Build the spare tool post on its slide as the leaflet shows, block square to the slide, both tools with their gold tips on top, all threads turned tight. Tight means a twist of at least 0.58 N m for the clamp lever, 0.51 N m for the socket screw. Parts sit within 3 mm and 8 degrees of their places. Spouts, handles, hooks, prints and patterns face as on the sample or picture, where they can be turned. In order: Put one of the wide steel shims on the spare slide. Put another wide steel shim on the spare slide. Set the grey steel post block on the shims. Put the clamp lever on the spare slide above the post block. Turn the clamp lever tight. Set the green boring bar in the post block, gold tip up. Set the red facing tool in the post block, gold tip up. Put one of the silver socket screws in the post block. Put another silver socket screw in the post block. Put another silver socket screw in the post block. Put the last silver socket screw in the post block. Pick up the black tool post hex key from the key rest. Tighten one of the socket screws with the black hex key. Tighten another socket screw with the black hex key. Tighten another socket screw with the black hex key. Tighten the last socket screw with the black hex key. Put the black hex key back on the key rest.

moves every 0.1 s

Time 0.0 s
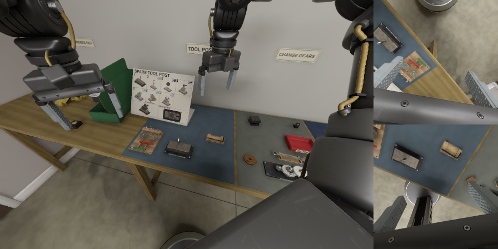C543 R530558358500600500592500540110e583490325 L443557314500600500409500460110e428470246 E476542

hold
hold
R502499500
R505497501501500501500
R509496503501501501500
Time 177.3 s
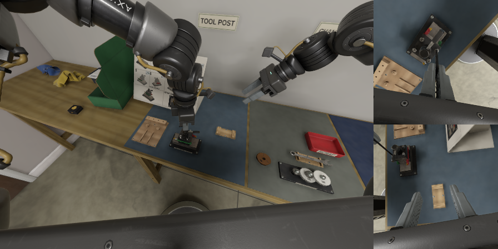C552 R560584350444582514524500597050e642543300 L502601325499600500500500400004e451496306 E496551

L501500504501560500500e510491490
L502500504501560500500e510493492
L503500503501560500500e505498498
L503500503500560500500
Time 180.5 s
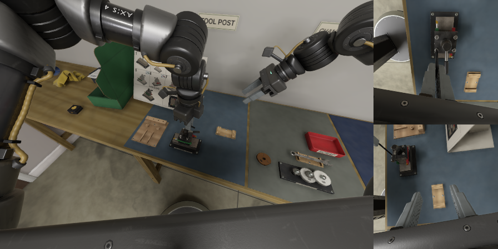C552 R560584350444582514524500597050e642543299 L505599324501600499542500591004e446510316 E496551

L501500503500438501500e500505503
L501500504500438500500e501499500
L500500504500438500500e499502501
L499500504500442500500e496512506
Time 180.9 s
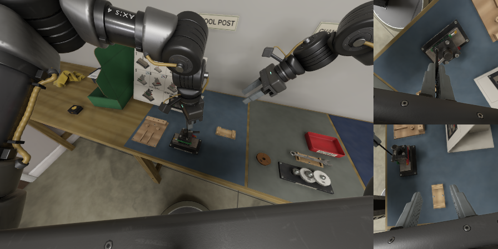C552 R560584350444582514524500597050e642543300 L505599326501600500456500590004e446511317 E496551

L498503502500463500500
L499506501
L500505500500504500500
L501503498500515500500
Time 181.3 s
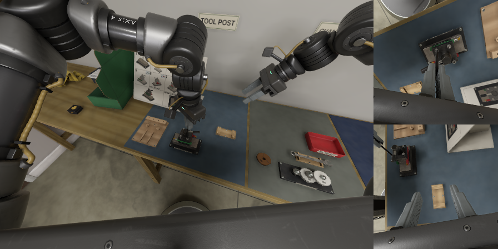C552 R560584350444582514524500597050e642543300 L505601326501600500442500581004e446515319 E496551

L501501497500533500500
L501500496500550500500
L500500496500559500500
L499500495500561500500e502488494
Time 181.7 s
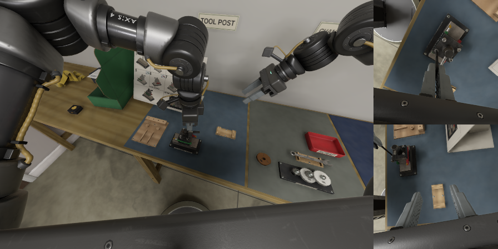C552 R560584350444582514524500597050e642543300 L506601324501600500509500600004e446513317 E496551

L498500496500561500500e502487493
L497500496500561500500e503487493
L497500497500560500500e503488493
L496500497500561501500
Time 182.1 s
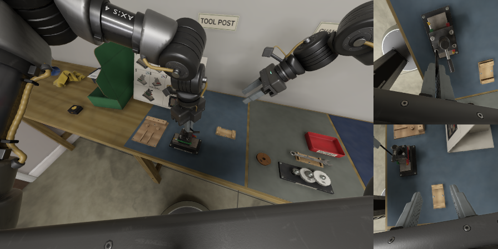C552 R560584350444582514524500597050e642543300 L505601323501600499582500557004e447508315 E496551

L496500498500561501500
L495500499500561501500
L495500500500561500500e503488492
L495500501500561500500e504487491
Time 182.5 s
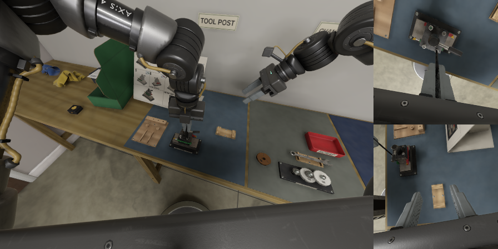C552 R560584350444582514524500597050e642543300 L503601323500600499596500472004e448503312 E496551

L496500502501561500500e505488492
L497500503501561501500e506489492
L497500504500561501500
L498500504500561500500
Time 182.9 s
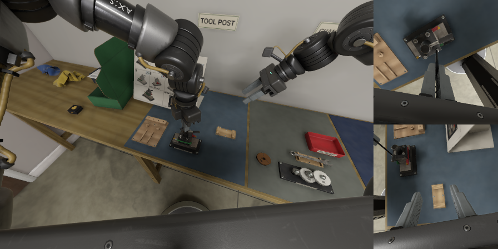C552 R560584350444582514524500597050e642543300 L502601324499600499540500408004e450499309 E496551

L499500504501561500500e507489491
L500500504501557500500e508489491
L500500503501537500500e505494494
hold
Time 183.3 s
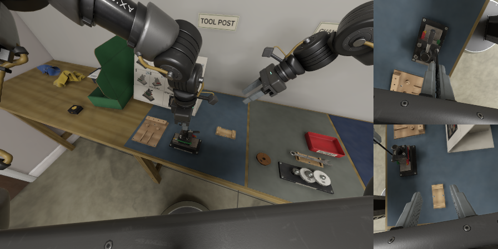C552 R560584350444582514524500597050e642543300 L502601325499600501477501403004e452496306 E496551

L500500501500504500500
hold
hold
L500500501501516500500
